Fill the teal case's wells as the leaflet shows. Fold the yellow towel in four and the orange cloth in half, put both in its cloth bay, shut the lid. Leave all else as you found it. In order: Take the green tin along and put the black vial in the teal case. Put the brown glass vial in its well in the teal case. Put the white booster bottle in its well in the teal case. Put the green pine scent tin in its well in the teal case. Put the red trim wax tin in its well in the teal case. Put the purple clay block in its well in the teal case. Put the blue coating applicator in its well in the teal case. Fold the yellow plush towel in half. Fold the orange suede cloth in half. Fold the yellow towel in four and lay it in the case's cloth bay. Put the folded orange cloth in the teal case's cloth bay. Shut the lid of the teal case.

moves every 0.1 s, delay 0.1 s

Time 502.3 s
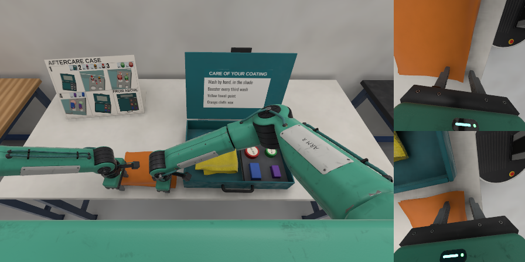C555 R470697317500600501495501400046e553602324 L423698319501600500495500400048e358584287 E500554

R501502498 L501500499500500500500
R501502498
R501502498499500500490 L500501499500500500490
R501502498499500500490 L500502499500500500490
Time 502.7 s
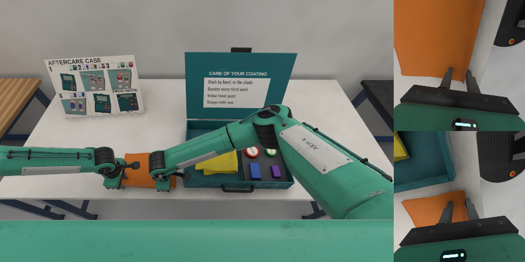C555 R470697317500600502495502400023e553602324 L423698319500600500495500400023e358584287 E500554

R501502498499500501490 L501502499500500500491
R501502498499500501490
R502502498499500500503 L500501498
hold
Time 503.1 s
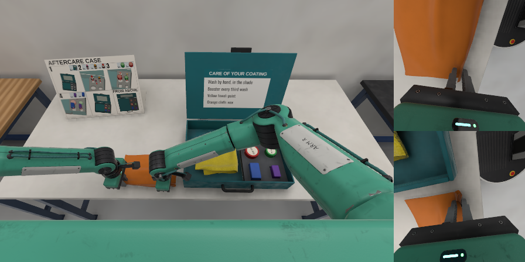C555 R470697317500600501495501400013e553602324 L423698320500600501495501400014e357584287 E500554

R502502499500500500493 L500502498499500500493
R502502499500500500492 L500502498499500500493
R502502499499500500495
hold
